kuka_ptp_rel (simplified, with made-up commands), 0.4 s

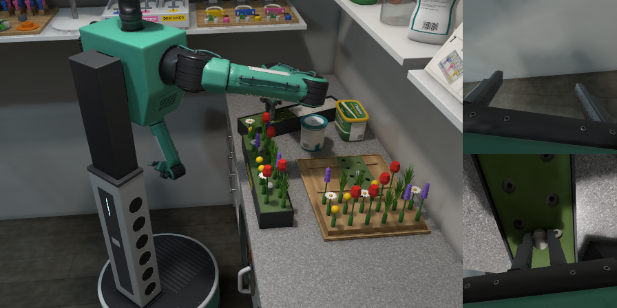R joints 72 51 -92 107 74 -79 85, 538 -252 989, 1 0 -100, -45 -89 0, 22. L joints 33 4 -137 46 -140 90 -50, 330 286 586, 24 86 -44, 59 -49 -64, 110. Torso joints 799. Base. Camera -894 -1175 1939, 65 52 -56, 62 -79 -2

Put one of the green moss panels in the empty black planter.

R: PTP_REL {A1 -0.13, A2 0.14, A3 0.00, A4 -0.07, A5 0.01, A6 0.21, A7 -0.18}
R: GRIP(38.2)
